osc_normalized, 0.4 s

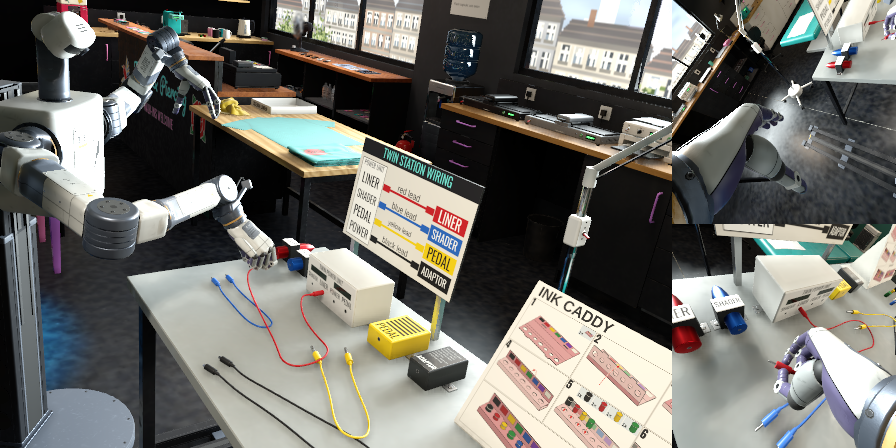R 588 -87 49, -1 27 -96, 94 -33 -10, 0, tips 18 36 106, 19 56 108, 7 45 63, -10 43 56, -22 42 51. L 300 359 322, 0 0 -100, -100 0 0, 96, tips 15 12 123, 21 -106 124, 4 -106 125, -13 -107 122, -28 -104 102. Base. Camera 805 -1512 726, -2 94 -35, 99 6 11

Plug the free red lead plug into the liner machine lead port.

[-0.093, 0.314, -0.020, 0.019, 0.030, -0.425, 1.00, 0.000, 0.000, 0.000, 0.000, 0.000, 0.000, 0.000, 0.000, 0.000, 0.000, 0.000, 0.000, 0.000, 0.000, 0.000, 0.000, 0.000, 0.000, 0.000, 0.000, 0.000, -1.00, 0.000, 0.000, 0.000, 0.000, 0.000, 0.000, 0.000, 0.000, 0.000, 0.000, 0.000, 0.000, 0.000, 0.000, 0.000, 0.000, 0.000, 0.000]
